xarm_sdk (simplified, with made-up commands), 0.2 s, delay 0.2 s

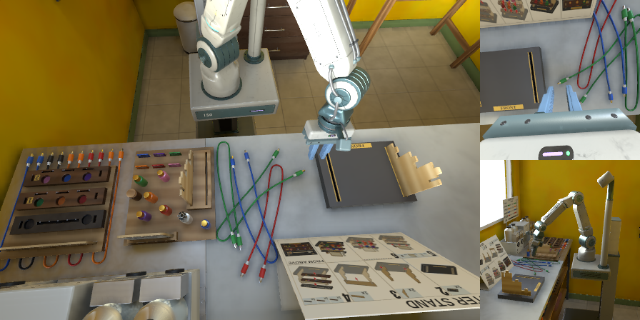R 451 255 176, 22 -1 -97, -5 -100 0, 24. Base. Camera 686 -2 740, -39 5 -92, 11 99 1
arm.set_servo_cartesian([451.5, 255.4, 175.8, -179.7, -13.0, -2.7])
arm.set_gripper_position(184)
base.move(0.0, 0.0, 0.0)

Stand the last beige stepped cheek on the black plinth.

arm.set_servo_cartesian([444.4, 149.9, 179.5, -179.9, -12.5, -2.7])
